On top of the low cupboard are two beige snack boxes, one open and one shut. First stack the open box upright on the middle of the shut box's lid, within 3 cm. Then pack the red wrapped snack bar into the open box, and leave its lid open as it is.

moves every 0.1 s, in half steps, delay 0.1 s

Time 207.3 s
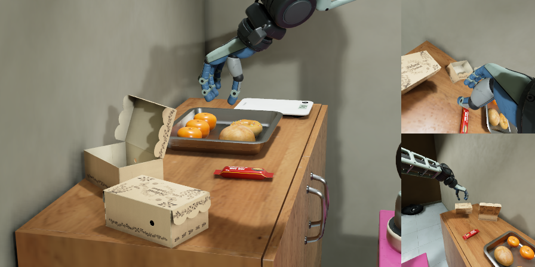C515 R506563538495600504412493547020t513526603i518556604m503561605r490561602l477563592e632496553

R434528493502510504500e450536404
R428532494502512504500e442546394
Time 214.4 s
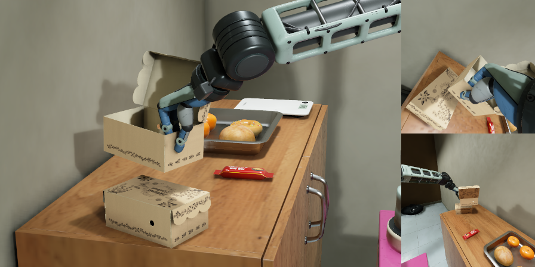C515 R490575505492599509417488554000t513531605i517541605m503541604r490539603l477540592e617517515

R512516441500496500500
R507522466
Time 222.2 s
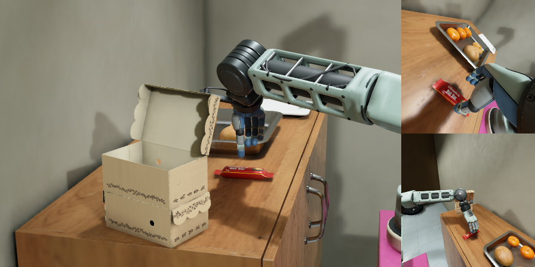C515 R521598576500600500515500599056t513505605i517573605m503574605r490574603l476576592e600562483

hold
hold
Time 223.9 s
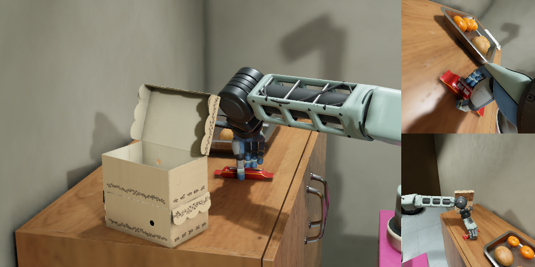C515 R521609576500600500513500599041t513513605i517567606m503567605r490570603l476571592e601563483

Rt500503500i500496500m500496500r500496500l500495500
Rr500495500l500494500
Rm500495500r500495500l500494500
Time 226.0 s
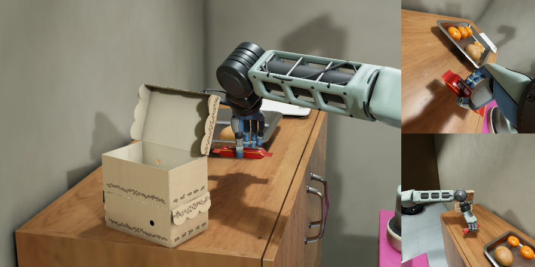C515 R520593574498600499515501599029t513518604i518560605m504559605r489557603l476556592e603556486

R462412453497504503500e488482512
R461418449497504503500e483486512
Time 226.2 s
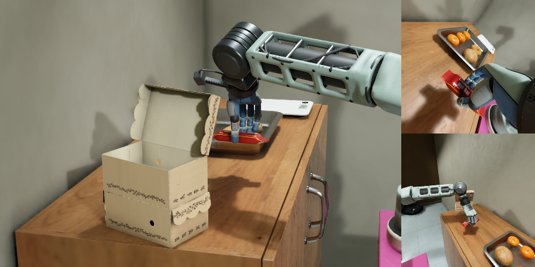C515 R516583569496600498516503599029t513518604i518560605m504559605r489557603l476556592e602554487

R460420448496502506500e483482516
R460418448496502506500
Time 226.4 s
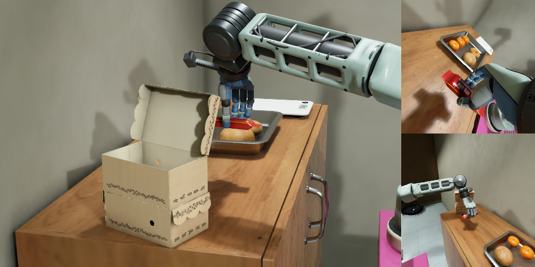C515 R511575563494600497518504598029t513518604i518560605m504559605r489557603l476556592e600552489

R460420448497504503500
R459422446497504503500
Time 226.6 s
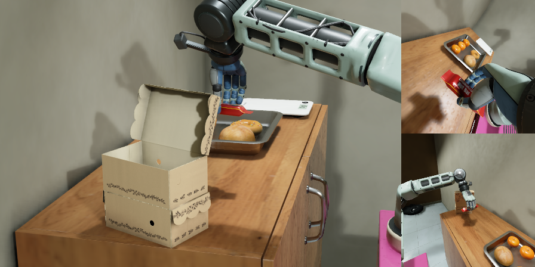C515 R507566557493600496518506598029t513518604i518560605m504559605r489557603l476556592e597550491

R456424443495502504500t499513498
R456430438496502506500
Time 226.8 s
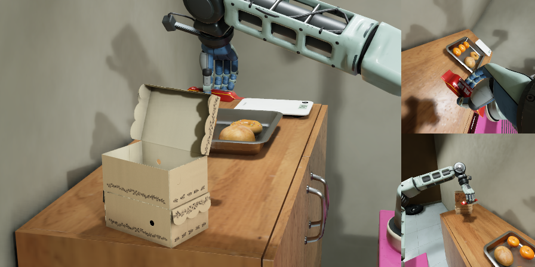C515 R502558551491600495520507598029t513518604i518560605m504559605r489557603l476556592e594547494

R455434435496504506500
R453440431496504506500
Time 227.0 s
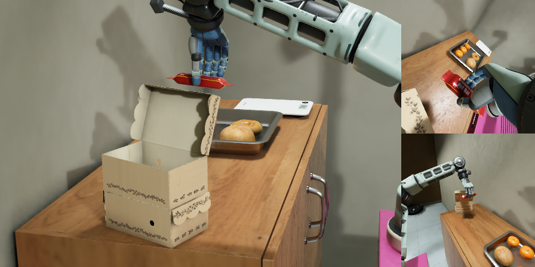C515 R497550544489599494520508598029t513517605i518559605m504559605r489557603l476556592e589546496

R451452425494506507500
R450466419495508509500
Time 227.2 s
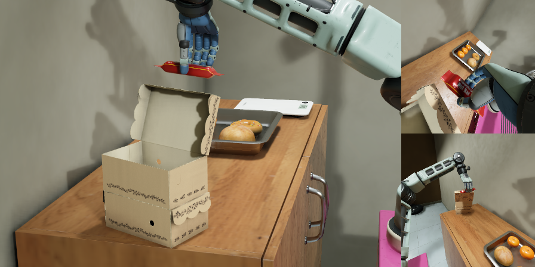C515 R491544536487599493522510597029t513517605i518559605m504559605r489557603l476556592e584545500

R448486415495510509500e456492530
R450504413493510509500e458494529
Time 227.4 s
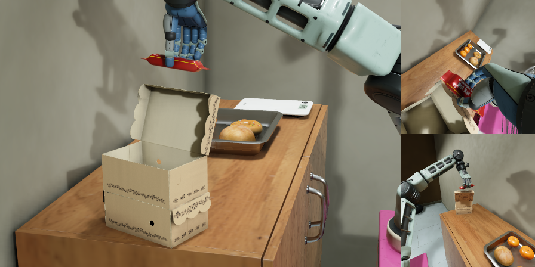C515 R486541527484598492525512596029t512517605i518559605m504559605r489557603l476556592e578544503

R457526420495512509500e464502522
R461552425496514506500e467512514
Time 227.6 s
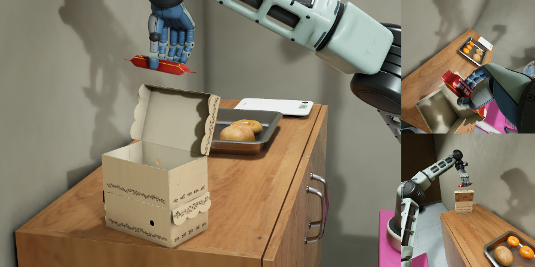C515 R480543518481598491529515595029t512517605i518559605m504559605r489557603l476556592e574545506

R474574444496518502500e478524499
R487588469498520496500e487534484
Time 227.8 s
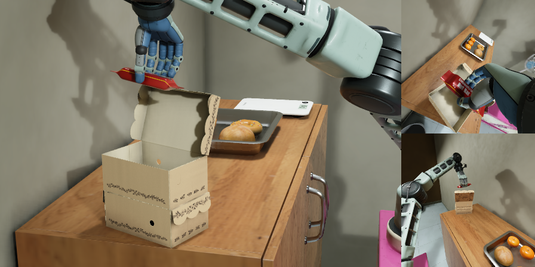C515 R476550510479597491534516593029t512517605i518559605m504559605r489557603l476556592e571547506

R501586491500522496500e501528478
R511576506500522496500e512514482
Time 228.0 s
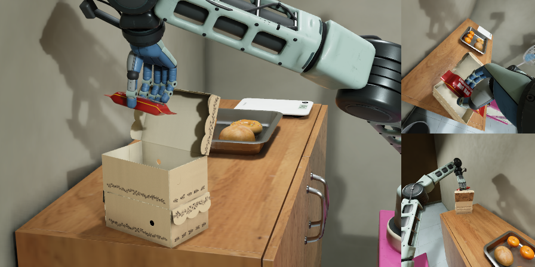C515 R475560507480598493542515590029t512517605i518559605m504559605r489557603l476556592e571551503

R519552518501522493500e511504491
R520532522501520491500e504500498
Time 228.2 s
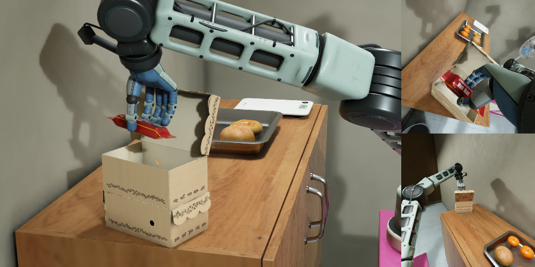C515 R476568508481598494550514586029t512517605i518559605m504559605r489557603l476556592e572551502

R513512516500512496500e503498501
R508502508
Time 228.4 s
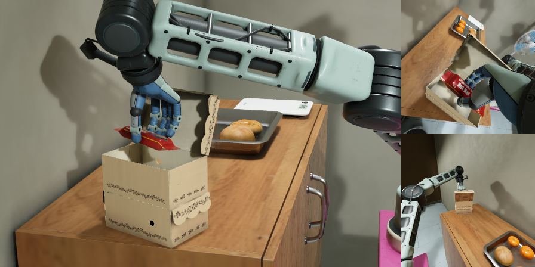C515 R478571510484599496556512582029t512517605i518559605m504559605r489557603l476556592e572551502

hold
R503496501
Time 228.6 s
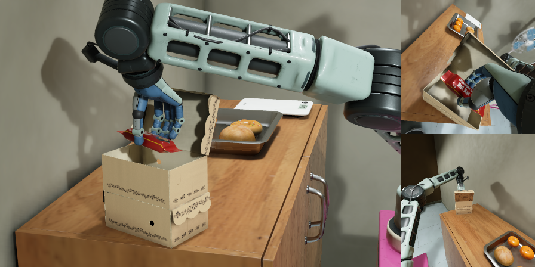C515 R478571511484599496556512582029t512517605i518559605m504559605r489557603l476556592e573551502

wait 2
R503496503
hold
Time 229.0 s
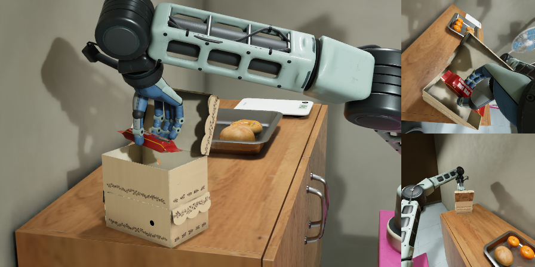C515 R478571511484599496556512582029t512517605i518559605m504559605r489557603l476556592e573551502

hold
hold
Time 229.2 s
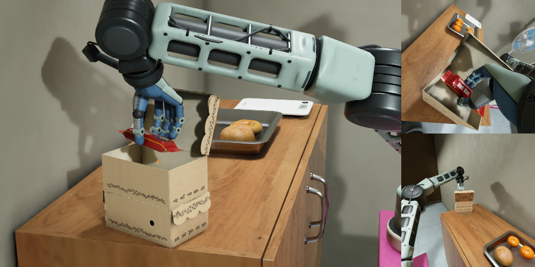C515 R478571511484599496556512582029t512517605i518559605m504559605r489557603l476556592e573551502

R504514505498502496500
R503534507498504494500
R502544506496504495500e500502500
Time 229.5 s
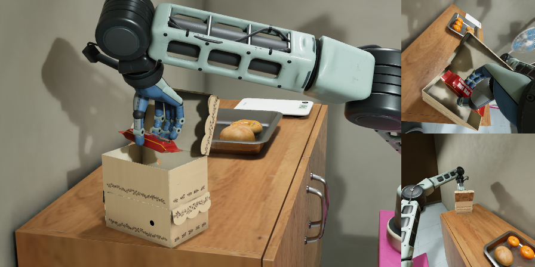C515 R479574511486599496557512581029t512517605i518559605m504559605r489557603l476556592e572552501

R503544503495502493500e502490506
R503544503495500493500e499496503
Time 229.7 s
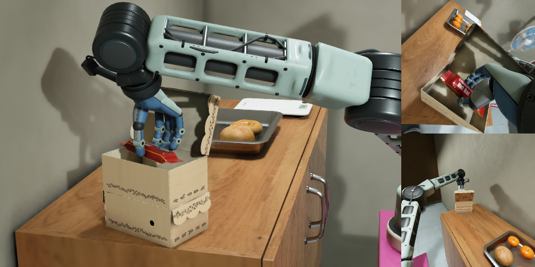C515 R479579512488599494559512580029t512517605i518559605m504559605r489557603l476556592e573551502

R501542502496500495500
R501540502496500495500
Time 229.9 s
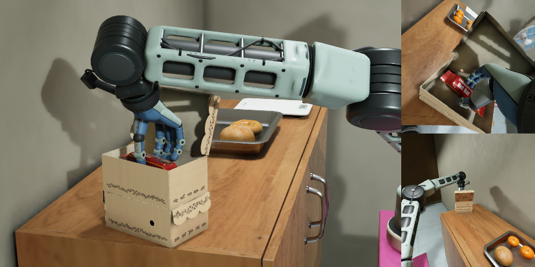C515 R479584512490599492559512580029t512517605i518559605m504559605r489557603l476556592e572552501

R501534502496500495500
R503524501
